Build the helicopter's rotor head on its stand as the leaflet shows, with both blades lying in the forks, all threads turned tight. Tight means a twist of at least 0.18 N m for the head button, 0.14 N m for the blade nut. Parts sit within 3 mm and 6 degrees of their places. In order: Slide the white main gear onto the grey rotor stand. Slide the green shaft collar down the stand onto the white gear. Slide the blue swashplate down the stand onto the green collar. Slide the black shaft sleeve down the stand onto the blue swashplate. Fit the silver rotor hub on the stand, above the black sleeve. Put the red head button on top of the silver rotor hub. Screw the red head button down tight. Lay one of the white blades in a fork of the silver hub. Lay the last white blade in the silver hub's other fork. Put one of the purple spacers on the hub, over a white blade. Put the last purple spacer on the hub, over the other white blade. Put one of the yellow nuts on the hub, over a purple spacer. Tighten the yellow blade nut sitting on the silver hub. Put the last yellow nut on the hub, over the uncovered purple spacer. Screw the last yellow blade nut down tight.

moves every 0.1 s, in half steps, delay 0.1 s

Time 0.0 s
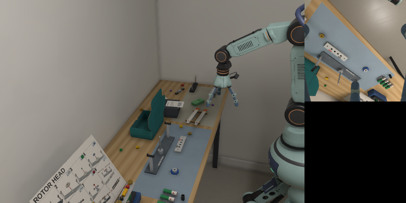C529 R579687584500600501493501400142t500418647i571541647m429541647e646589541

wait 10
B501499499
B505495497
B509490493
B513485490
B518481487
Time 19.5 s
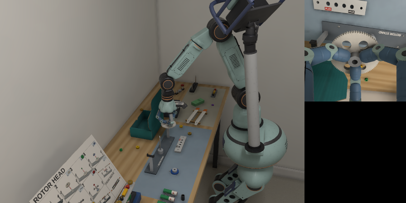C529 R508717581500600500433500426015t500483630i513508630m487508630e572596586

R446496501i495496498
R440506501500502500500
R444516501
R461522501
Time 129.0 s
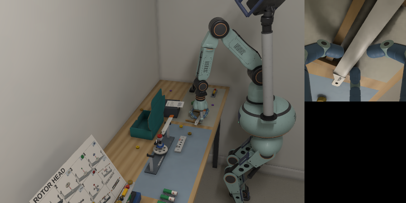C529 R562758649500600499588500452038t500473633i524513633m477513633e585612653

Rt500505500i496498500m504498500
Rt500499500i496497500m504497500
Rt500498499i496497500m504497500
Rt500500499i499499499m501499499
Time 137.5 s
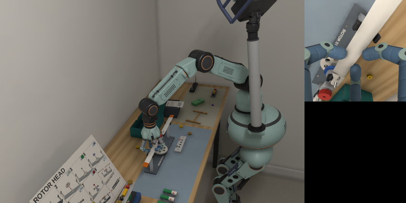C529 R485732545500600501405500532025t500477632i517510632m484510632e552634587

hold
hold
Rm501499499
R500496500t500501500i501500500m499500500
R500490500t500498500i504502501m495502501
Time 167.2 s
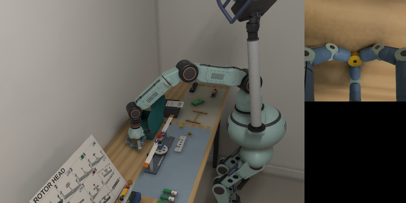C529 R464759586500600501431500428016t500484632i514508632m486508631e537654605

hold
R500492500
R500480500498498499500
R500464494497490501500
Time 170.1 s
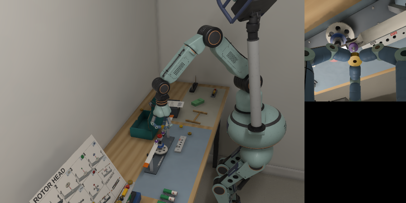C529 R501723580500600499598500521016t500484632i514508632m486508632e565610609

R498510499
R498510499
R499510497
R499510497
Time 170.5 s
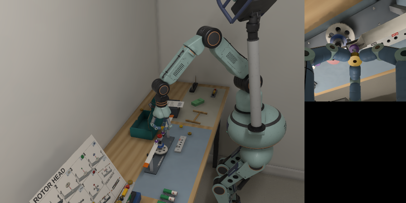C529 R501725580500600499598500521016t500484632i514508632m486508632e564611608

R498510499
R500508500
R500506500
R500504500
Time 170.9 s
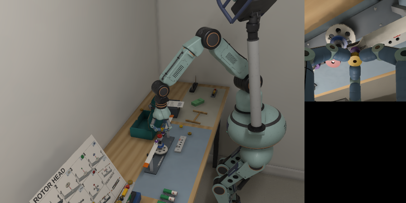C529 R501727580500600499598500521016t500484632i514508632m486508632e563612608

R500504500
R500506500
R500506500
R500506500i495496497
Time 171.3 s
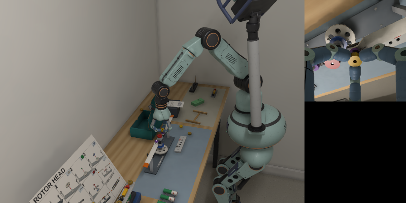C529 R501728580500600499598500521016t500484632i513508632m486508632e563612608

R500506500
hold
hold
hold
R500502500500548500500
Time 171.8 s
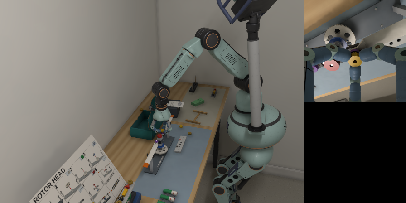C529 R501729580500600499598500521016t500484632i514507632m486508632e563613608

R500502500502598501500
R498502499502616501500
R498502499500618500500m505495496
R500502500500618500500
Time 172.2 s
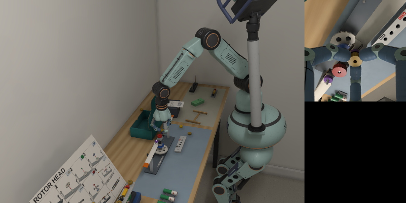C529 R501729580499600500593501464016t500484632i514507632m487509632e563612607

R500502500501618498500
R499502502499618497500i493498496
R499502502498620499500
R500500500500618500500
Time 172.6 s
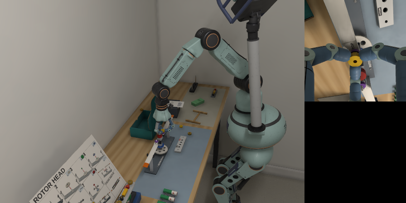C529 R501729580500600500531500405016t500484632i514507632m486508631e563613607

R500500500500618500500
R497502501500620500500
R499502502501620498500
R500500500501618498500
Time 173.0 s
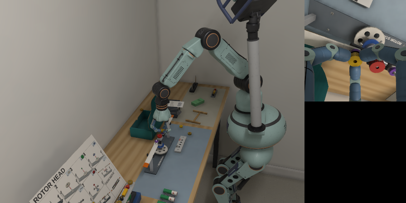C529 R501729580499600500445500416016t500484632i514508632m486508631e563612607

R500500500500620500500
R499500502500616500500
R499500502500616500500
R500502500500618500500
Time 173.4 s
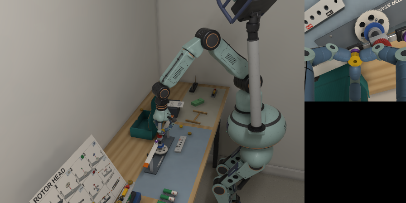C529 R501729580500600500401500490016t500484632i514508632m486508631e563613607

R500500500500618500500
R500500500500618500500
R500500500500618500500
R500500500500618500500
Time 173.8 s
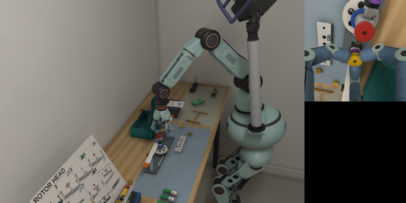C529 R501729580500600500430500571016t500484632i514508631m486508631e562613607

R500500500500618500500
R500500500500616500500
R500500500500620500500
R500500500500620500500
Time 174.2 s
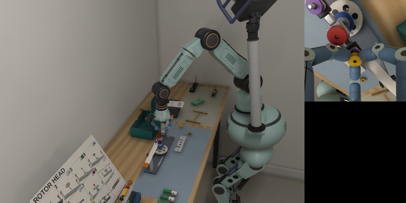C529 R501729580500600500510500599016t500484632i514508631m486508631e562613607

R500500500500612500500t500503499i496497498m504497498
R500500500500574500500t500501499i498499499m502499499
R500500500500526500500t500499500i501501500m499500500
R498502499500462500500t500497500i502502500m497501500
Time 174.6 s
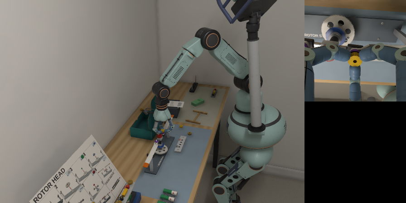C529 R501729580500600500576501565016t500484632i514507632m486508632e563612608

R498500499500408500500
R500498500502386501500
R500498500500382500500i501500500
R500498500500382500500
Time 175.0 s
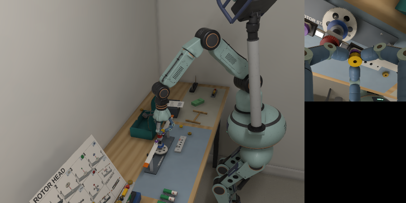C529 R501729580500600500532500595022t500481632i516509632m483509632e563612607

R500498500500380500500t500499500i501501500m500501500
R500498500500382500500
R500498500500382500500t500499501i501501501m499501501
R500498500500380500500
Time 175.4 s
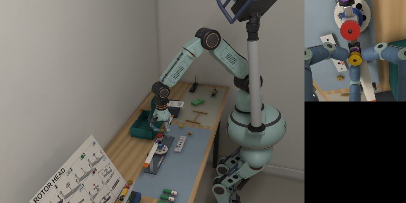C529 R501729580500600500446500584023t500480632i517510632m483509632e563612607

R500500500500380500500
R500500500498382499500
R500500500498382499500
R500500500500382500500
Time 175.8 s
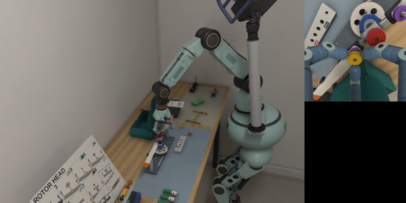C529 R501729580500600500400500510025t500479633i517510633m482510633e563612607

R500500500499380502500
R500500500500378500500
R500500500500380500500
R500500500500382500500
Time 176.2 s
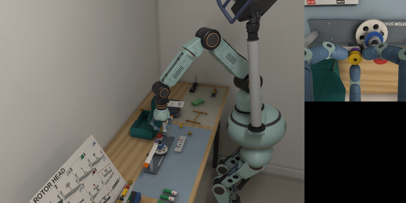C529 R501728580500600500431500428025t500479633i517510633m482510633e563612608

R500498500500382500500
R500498500499382502500
R500500500499378502500
R500500500500380500500
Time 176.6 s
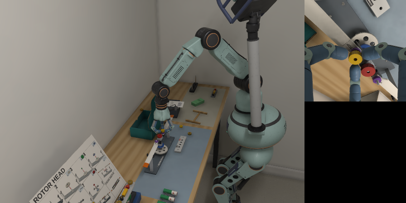C529 R501728580500600500513500401025t500479633i517510633m482510633e563612608

R500500500500382500500
R500502500500382500500
R500502500500380500500t500506500i496497500m505498500
R500502500499382502500
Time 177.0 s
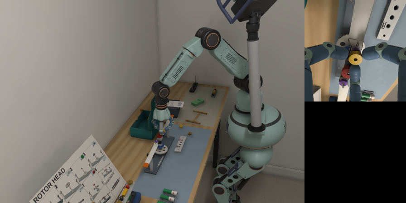C529 R501728580500600500586500449025t500479633i517510633m482510633e563612608

R500502500499390502500t500505500i495497500m505497500
R500500500500432500500t500500499i499499499m501499499
R500500500500474500500t500502498i496498497m504498497
R500502500t500504497i494496495m507497495
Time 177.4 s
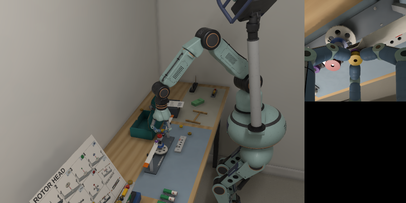C529 R501729580500600500598500520017t500484633i515509634m485508634e563612607

Rt500505497i493495495m508497495
R500500500500508500500
R500500500500550500500
R500500500500594500500
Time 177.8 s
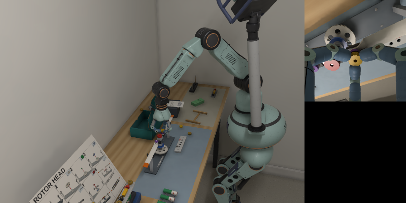C529 R501729580500600500598500520016t500484632i514508632m486508632e563612607

R499500502501616498500i493497496
R499500502501618498500
R497500501500620500500
R498498499500620500500
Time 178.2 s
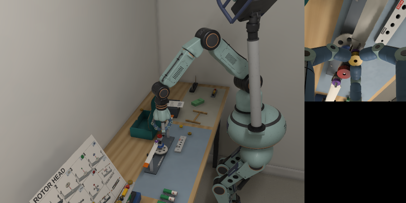C529 R501729580500600500584500445016t500485632i514507632m486509632e563613607

R498500499500618500500
R497500501501620498500m506495496
R497500501501618498500
R497500501500618500500
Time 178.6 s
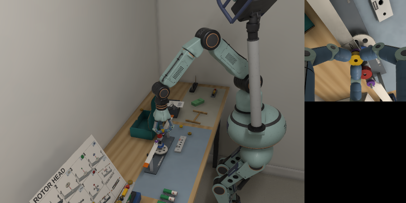C529 R501729580500600500509500400016t500485632i515507632m487509632e563613607

R497500501500618500500
R497500501500620500500
R497500501500618500500
R497500501500618500500i491498495m504496497
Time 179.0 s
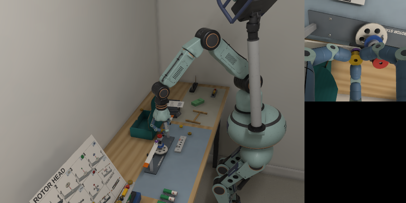C529 R501729580500600500428500430016t500484632i515507632m487508632e562613607

R496500500500618500500
R496500500500618500500
R496500500500620500500
R496500500500618500500
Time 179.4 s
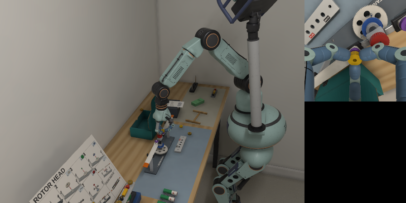C529 R500729580500600500401500512016t500483632i514507632m487507632e562613607

R496500500500618500500
R495500502500618500500i494498497
R495500502500616500500
R495500502500618500500
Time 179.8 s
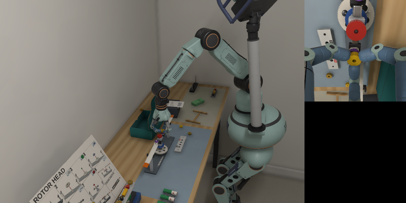C529 R500729580500600500447500585016t500483633i513507632m485507632e562613607

R495500502500618500500
R496500500500618500500
R496500500500620500500i496498497m508497495
R496500500500610500500t500504498i497498498m506497497
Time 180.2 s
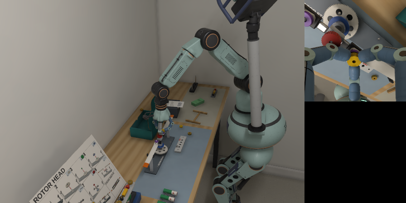C529 R500729580500600500533500594016t500484632i512507632m484508633e562613607

R496500500500574500500t500501499i499499499m502498499
Rt500498500i501500500m499499500
R496500500500462500500t500495501i502501500m497500500
R497500501500408500500i503502500
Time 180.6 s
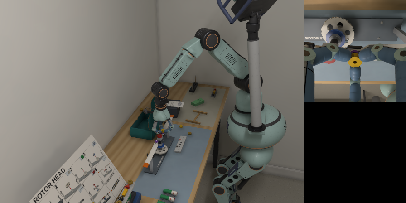C529 R500729580500600500577500563017t500484632i513507632m483510633e562613607

R498500499500384500500t500497500
R500498500499378502500
R500498500499380502500
R500496500500380500500i501500500
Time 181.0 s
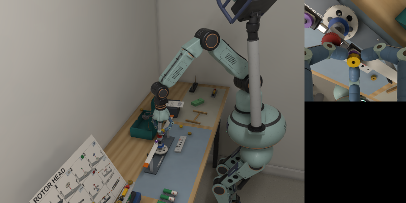C529 R500729580500600500510500599024t500480632i516509632m481509633e562613607

R500498500500380500500i501501500m501500499
R500500500500380500500i501501500
R500500500500382500500m501501500
R500500500500380500500i501500500
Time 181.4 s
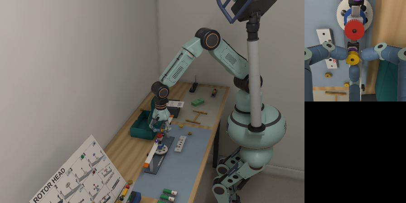C529 R500729580500600500429499570025t500479632i517510632m481509632e563613607

R499500502500380500500
R499500502500380500500
R500498500500380500500t500501500
R498498499500380500500
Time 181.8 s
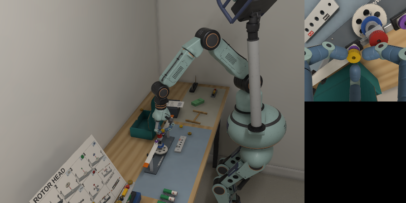C529 R500729580499600500401499487025t500479632i517510632m482510633e563613608

R500500500500382500500
R500502500500380500500
R500500500500382500500
R500500500500382500500
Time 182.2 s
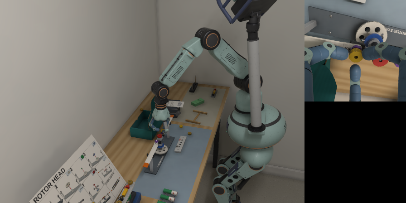C529 R500728580499600500449500414025t500480632i518510632m482510633e563612608

R500500500500380500500
R500500500500378500500
R500500500500382500500
R500500500500382500500i499499500
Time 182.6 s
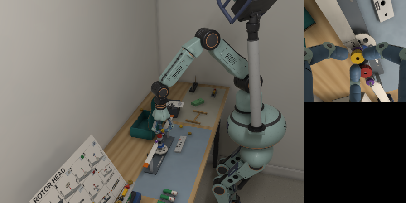C529 R500728580500600500536500407025t500480632i518511632m482510633e562613608

R500500500500378500500
R500502500500380500500t500505500i496498500m505497499
R500504500499382502500i496498500m505497500
R500502500499388502500i496498500
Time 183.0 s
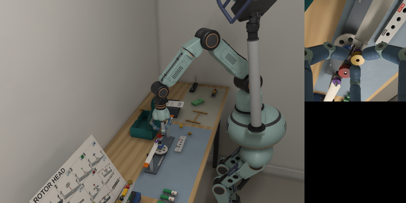C529 R500728580500600500595500469023t500481632i517510632m483510633e562613607

R499502502500430500500t500504500i501500500m500501500
R499502502500476500500
R499500502500496500500t500504500
Rt500499499i498499499m504500498
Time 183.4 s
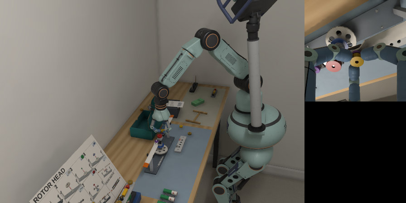C529 R500729580500600500598500522018t500487633i516509633m482508634e562613607

Rt500501498i495497497m507497496
R502500501500510500500t500503497i493496496m510496495
R499500502500550500500t500504497i493496496m510495494
R499500502500594500500i494497497m509496495
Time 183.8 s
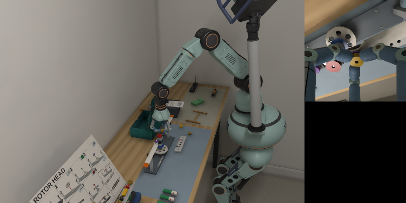C529 R500729580500600500598500520016t500487632i514508632m483508633e562613607

R499500502500614500500t500503498i494498497m508496495
R498500499500618500500i493498496
R498500499500618500500
R498500499500618500500i492498496
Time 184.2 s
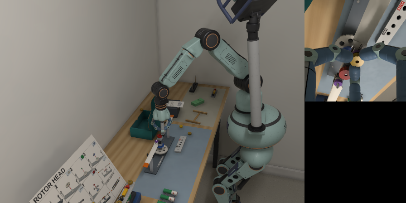C529 R500729580500600500583500445015t500487631i515507632m484508632e562613607

R496500499500618500500
R496500499500620500500m506495496
R494500498500618500500
R494500498500618500500i490499495m505496497
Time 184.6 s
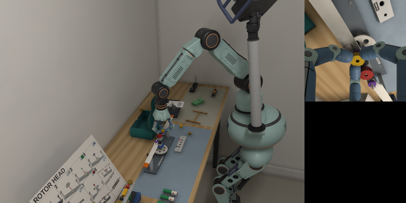C529 R500729581500600500509500400015t500487631i516507632m485508632e562613608

R494500498500618500500t500504498
R492500497500618500500
R492500497500618500500
R492500499500618500500i489500495m503498498
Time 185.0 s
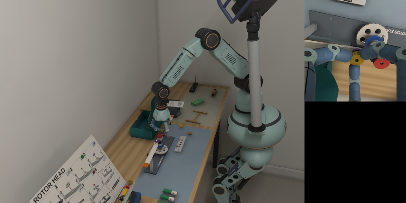C529 R501729580500600500429500430015t500486632i517506632m486506632e562613608

R492500499500620500500
R492500499500620500500
R493500502500618500500
R493500502500618500500i493497496
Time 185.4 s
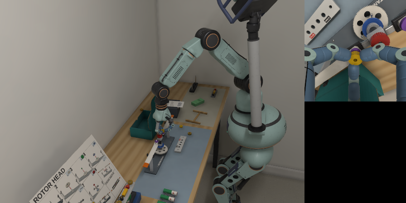C529 R501729580500600500401500512016t500484633i514508632m485505632e562613607

R493500502500618500500
R492500504500616500500
R492500504500618500500
R494500504501618498500t500507496i495497497
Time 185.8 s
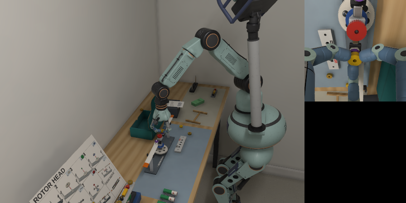C529 R500729580500600500447500585016t500484633i513508631m484505632e562613607

R494500504501618498500
R495500502502616501500
R497500503502620501500t500507496i497497497m507498497
R499500504500612500500t500505497i498497498m506498498
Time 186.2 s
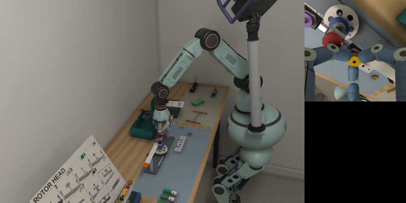C529 R500729580500600500533500595016t500485632i512507631m482507633e562613607

R497500501500574500500t500501499i499499499m502499499
R497500501500526500500t500498500i500501500m499500500
R497500501500460500500t500496501i502502500m497500500
R497500501500408500500t500496500i503502499m497500499
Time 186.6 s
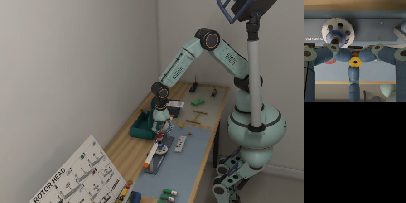C529 R500729580500600500577500563017t500485632i513508631m482508633e562613607

R500500500500386500500t500497500i503501500
R500498500500380500500
R500498500498380499500t500498500m501500500
R500498500498380499500i501501501m502501500
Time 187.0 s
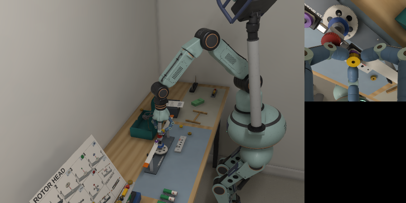C529 R500729580500600500499500600024t500481632i516509631m479508633e562613607

R500498500499380502500i501501501m503502500
R500498500499382502500i501501501
R500500500500380500500
R500500500500380500500
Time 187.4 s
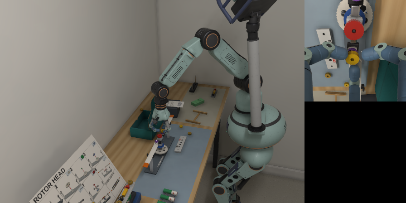C529 R500729580500600500429500570025t500479633i517510632m481510633e562613608

R500500500500382500500t500501500
R500500500498380499500
R500500500498380499500
R499500502500382500500
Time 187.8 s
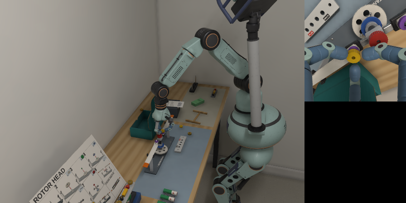C529 R500729580500600500401500487025t500479633i517510632m482510632e562613608

R499500502499382502500
R500500500499382502500
R500500500500382500500
R500500500500382500500
